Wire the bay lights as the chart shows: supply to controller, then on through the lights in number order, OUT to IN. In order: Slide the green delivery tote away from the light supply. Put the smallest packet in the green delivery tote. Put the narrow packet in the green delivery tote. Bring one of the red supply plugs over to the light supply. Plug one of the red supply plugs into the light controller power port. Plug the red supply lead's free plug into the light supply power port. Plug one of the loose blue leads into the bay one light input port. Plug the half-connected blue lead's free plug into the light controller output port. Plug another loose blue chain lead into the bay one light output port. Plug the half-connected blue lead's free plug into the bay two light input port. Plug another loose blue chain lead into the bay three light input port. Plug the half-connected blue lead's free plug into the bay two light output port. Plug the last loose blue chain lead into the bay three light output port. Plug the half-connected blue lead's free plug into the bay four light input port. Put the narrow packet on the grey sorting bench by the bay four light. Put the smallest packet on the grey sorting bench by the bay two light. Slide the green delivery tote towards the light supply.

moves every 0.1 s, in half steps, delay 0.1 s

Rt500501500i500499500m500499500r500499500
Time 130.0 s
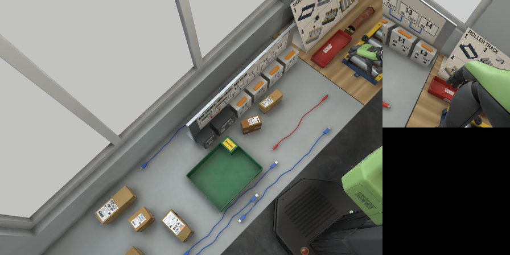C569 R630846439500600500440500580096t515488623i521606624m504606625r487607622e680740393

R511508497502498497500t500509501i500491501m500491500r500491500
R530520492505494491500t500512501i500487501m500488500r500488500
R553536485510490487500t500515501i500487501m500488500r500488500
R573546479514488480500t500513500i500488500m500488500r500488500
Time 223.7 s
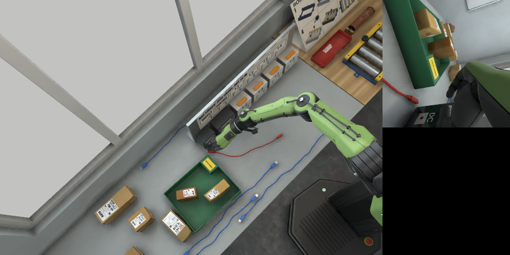C569 R466876366436576514456479412008t517531607i518563608m506543574r490540566e561798375

R497422493502460501500
R495422492503462499500
R494420490505462496500
R494422487506462494500
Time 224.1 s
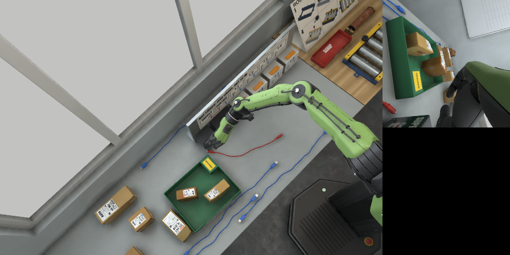C569 R465860364435576498482482403008t517531606i518563608m506543574r490540566e554783379

R494428487506466494500
R494436487506470494500
R494452490505478496500
R495466492504484498500
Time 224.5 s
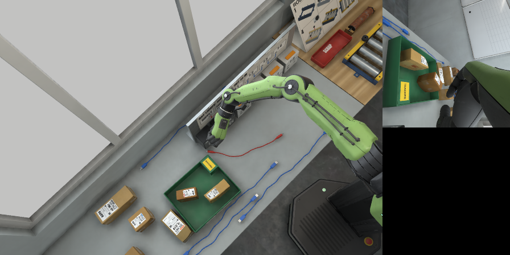C569 R464847361440579488502486401008t517531606i518563608m506543574r490540566e547771378

R500484496
R501494498
hold
hold
R500502500
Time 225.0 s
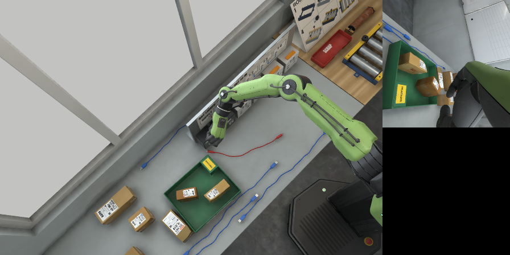C569 R464845360441579486506487401008t517531606i518563608m506543574r490540566e545769378

R500510500e500510500
R501520498e498522499
R500532500e498532499
R498542499e500540500
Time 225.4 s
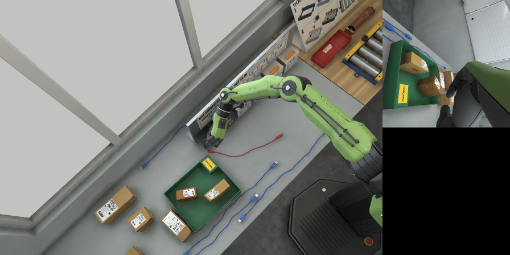C569 R464849360441579486506487401008t517531606i518563608m506543574r490540566e546773378

R498552499e502548501
R498558499e503552502
R500552500e502548501
R497550501e500546500
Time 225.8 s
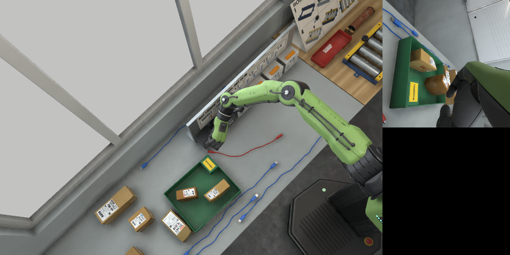C569 R464860360440579487505487401008t517531606i518563608m506543574r490540566e546783378

R497546501e500544500
R497550501e500548500
R497550501e500546500
R498548499e500546500
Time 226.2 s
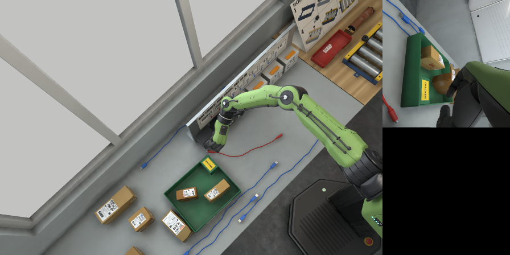C569 R464870360440579487505487401008t517531606i518563608m506543574r490540566e546793378

R498548499e500546500
R497548501e500546500
R499550502e500546500
R499548502e500546500
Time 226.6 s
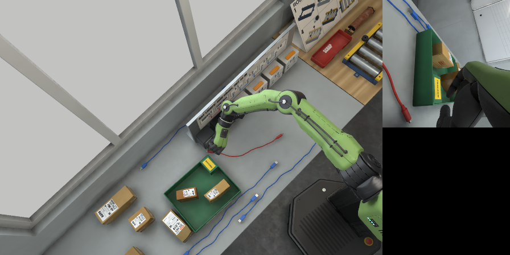C569 R464880360440579487505487401008t517531606i518563608m506543574r490540566e546803378

R498550499e500546500
R498550499e500546500
R498548499e500546500
R499542502e498544499
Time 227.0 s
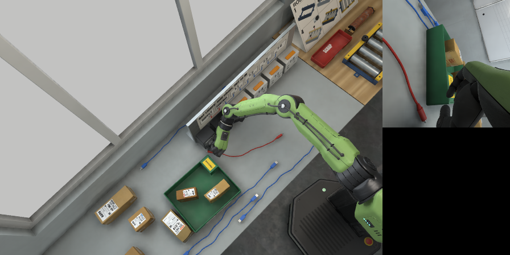C569 R464890360440579487505487401008t517531606i518563608m506543574r490540566e546813378

R497532501e497538498
R498522499e497524498
hold
hold
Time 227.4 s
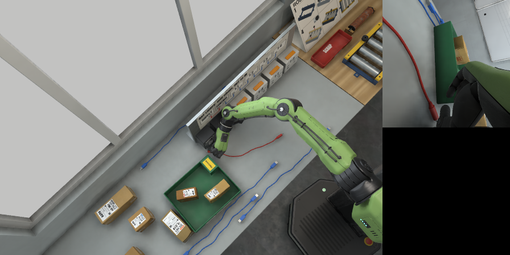C569 R463895360441579486506487401008t517531606i518563608m506543574r490540566e545819378

hold
R497510501505504503500
R491520499511506504500
R488528497515510506500
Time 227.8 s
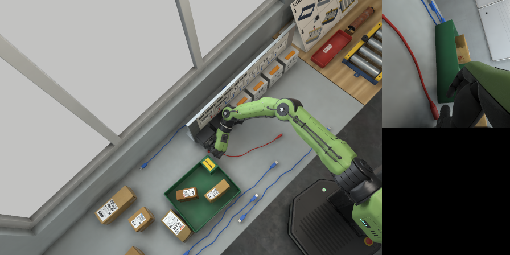C569 R462897361439579490504490401008t517531606i518563608m506543574r490540566e546819378

R486530496515512509500
R489530498513512510500
R491524499507508511500
R496518500503506511500
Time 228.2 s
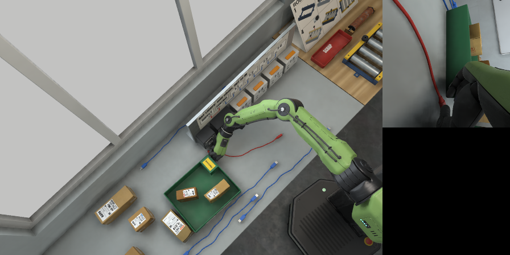C569 R460902361434575502496499400008t517531606i518563608m506543574r490540566e547821378

R498514499501504510500
R499508497
R501504498501502503500
Rt501499500
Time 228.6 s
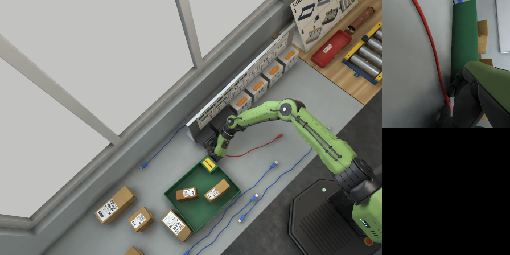C569 R460904361430572504494500400007t517531606i518563607m506543574r490540566e549824379

R500502500i500501501
R500500500500498500500
R496488502503492499500
R493478503502488501500
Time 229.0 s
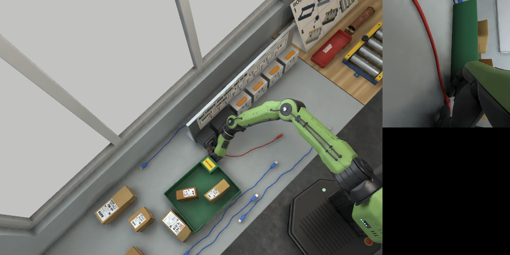C569 R459903361430572503496500400009t518530606i518564608m506543574r490540566e549823379

R488484504500496507500
R485500505500506512500
R488514504501508514500t497498501
R491520504502506513500t496496502
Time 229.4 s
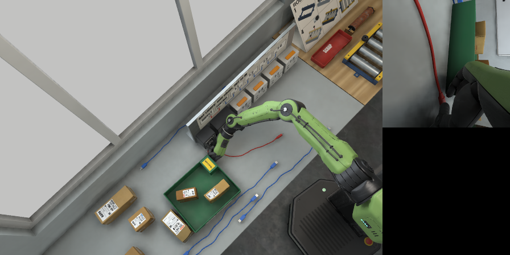C569 R458902361425567504495500400005t520534605i518564608m506543574r490540566e550826378

R494516506
Rt496493503
hold
Rt496492503
R498502508t496491504
R498492508501496494500t495490504
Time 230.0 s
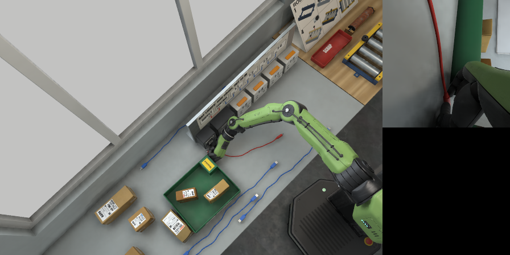C569 R457904360423564505493500400004t519534605i518563608m506543574r490540566e551829378

R498482508501494487500t495489503
R502478504500492484500t495489503
R507482500500494484500t493488503r500501501
R510494499500498488500t492488503
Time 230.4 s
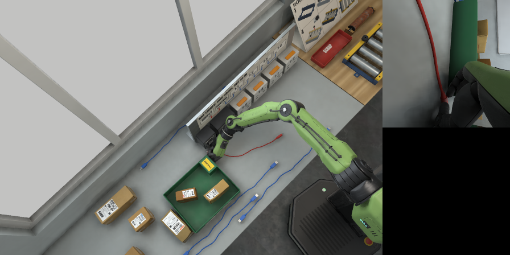C569 R458902360429570502496500400007t520532606i518564608m506543574r490540566e548823378

R507508500500502496500
R505516503501504503500t495492501
R502516504501504505500t497494500
R501512505t499495499
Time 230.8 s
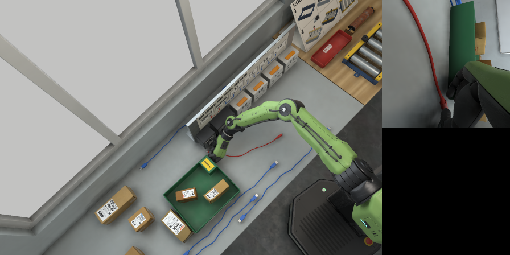C569 R459903359430572504494500400013t514526608i518564608m506543574r490541567e549824379

Rt500497499
Rt501496499r500499499
hold
Rt502495500
Rt502495501
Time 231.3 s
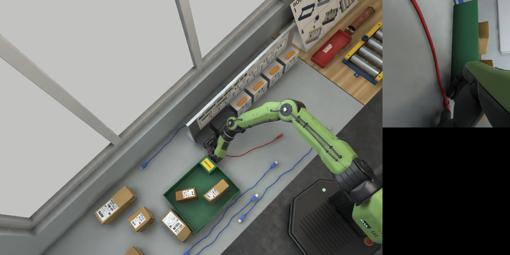C569 R459904359430571504494500400014t515525606i518564607m506543574r490540566e549824379

hold
Rt501498500
Rt500496502
Rt499498501i500495501
Rt499502500
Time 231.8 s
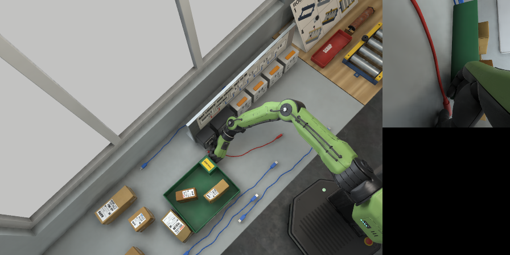C569 R459904359430571504494500400015t517523606i518563608m506543574r490540566e549824379

Rt500503500i501495500
Rt500504500i501494500
R500502504t501505500
R500494504499498495500t500505500i500495500
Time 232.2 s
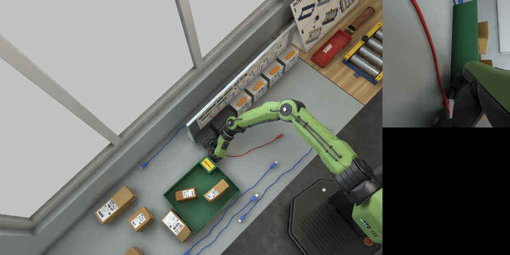C569 R459904359430571504494500400008t517528607i518558608m506543574r490540566e549824379

R500484504497496489500t500505500i500495500
R501472503498494485500t500504500i501495500
R504470500497494482500t500504500i501495500
R505478499496498484500t500504500
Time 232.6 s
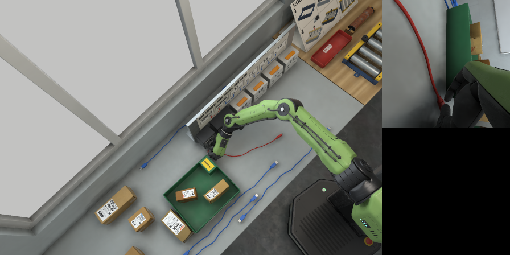C569 R460899360437578500498498400000t517533607i519552608m506543574r490540566e545818378

R505490499497502486500t500504500
R501500498499504495500t500504499
R498506499502504501500t500504499i500500499
Rt500505500
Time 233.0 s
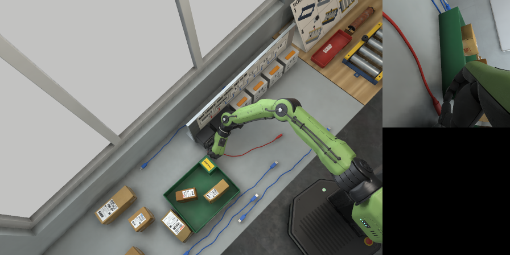C569 R460899360441581500496497400000t517538606i520551608m506543574r490540566e544816377

hold
R500500500500502500500t500502500
Rt501503498i501495498r500500499
Rt501506495i501492495m501500497r500500497
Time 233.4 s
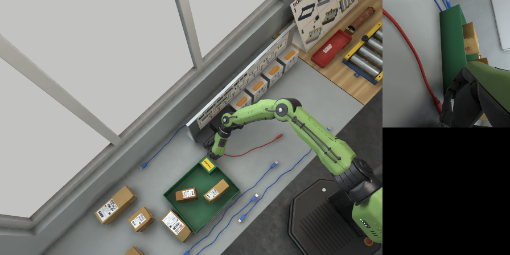C569 R460899360441580501495498400000t517540607i520552608m506543574r490540566e544817377

R503498499500498500500t501507495i501492495m500500498
R507494497497492501500t501503497i500498497r500500499
R509488496496486500500t501495501i499507500m500500502r500500502
R513482498495482501500t500491501i498513501r500500503
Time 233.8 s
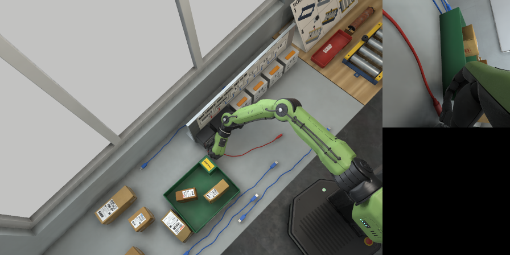C569 R461898359441580497500496400000t518539605i519552607m506543572r490540564e544816377

R514480504493482503500t500490502m500500502
R514484508493486503500t500494501
R511490509493490503500t500498500
R506494506
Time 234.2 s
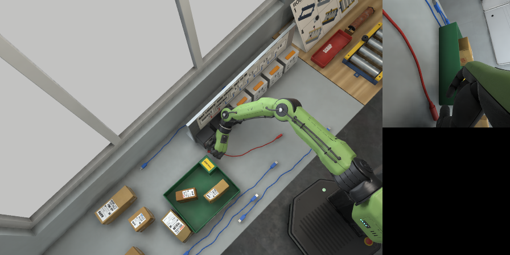C569 R463895360440579487510492401008t518530607i518563608m506543574r490540566e544817377

hold
hold
R498502499
R494510499503506502500
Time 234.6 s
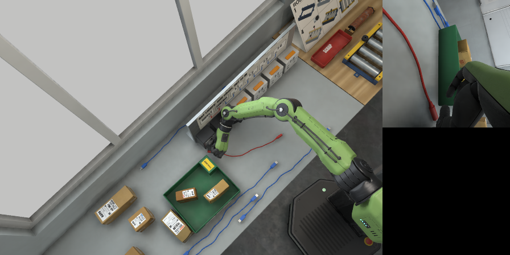C569 R463895360440579486511491401008t518530607i518563608m506543574r490540566e545818377

R489518498507512504500
R486526496509516508500
R486530496511518509500
R489530498508516510500
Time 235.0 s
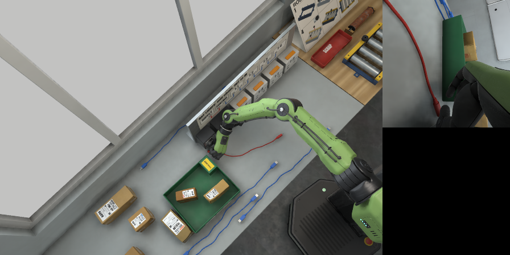C569 R461900360435576497501497400008t518530607i518563608m506543574r490540566e546819378

R491524499506510513500
R496520500503506511500
R497514498501504510500
R498508499501502505500
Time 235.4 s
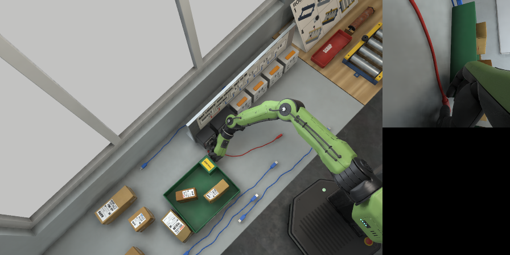C569 R459904361430571503495500400008t517531607i518563608m506543574r490540566e549824379

hold
hold
R502490501499494497500i499501500
R505480503500486493500
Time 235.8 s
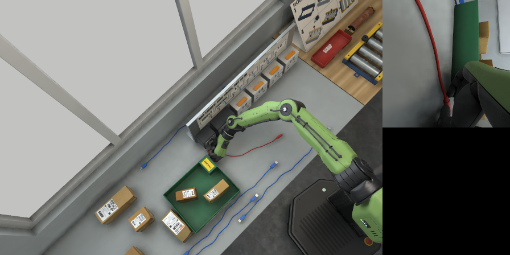C569 R459903361430571503496500400008t517531607i518563608m506543574r490540566e549824379

R513478505499482490500
R524486507498482487500
R525498505
R520512505
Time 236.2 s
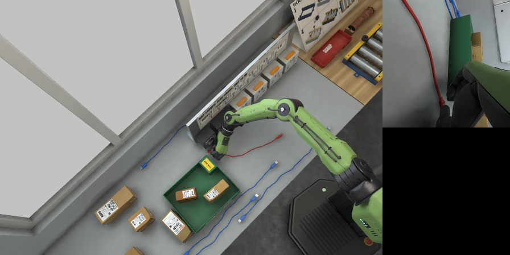C569 R463901362435576495507499400008t518531607i518564608m506543574r490540566e546820378

R513518501501500503500
R507518500500502504500
hold
hold
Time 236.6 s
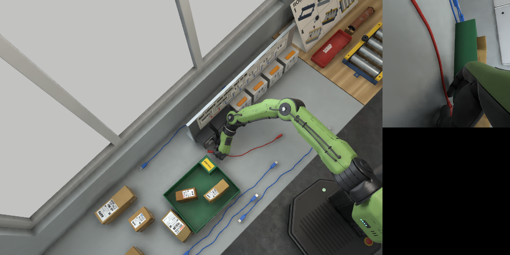C569 R465904362433574495506499400008t517531607i518564608m506543574r490540566e549822379

hold
hold
hold
R493486500501498498500
R484476500502498497500
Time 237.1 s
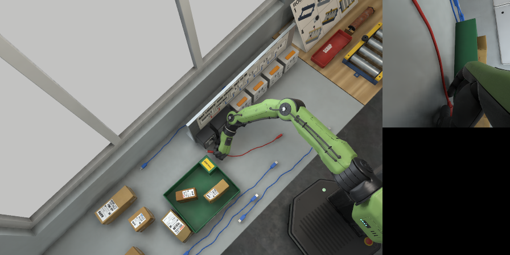C569 R465904362433574495506499400008t518531607i518564608m506543574r490540566e548821379

R470480499502508501500
R467494497500518507500
R472508497500520512500
R478516501500518512500
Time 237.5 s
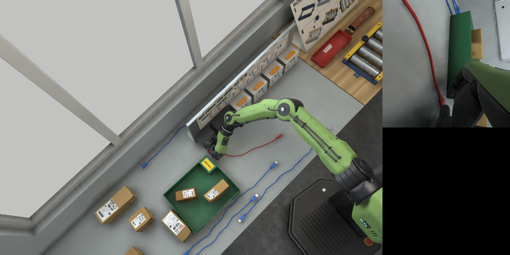C569 R459900361432573501499500400006t519532606i518564608m506543574r490540566e548822378

R486520503500512512500t498497501
R492520505501506510500t497496501
R497512505500502507500t497494501
R499506506t496493502
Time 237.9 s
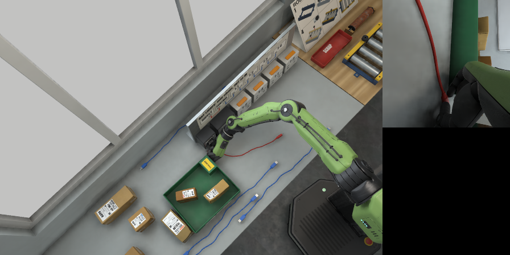C569 R457904361427568507491500400004t519535605i518564608m506543574r490540566e550827378

Rt497492503
Rt497491503
Rt498497503i501496501
Rt499499502
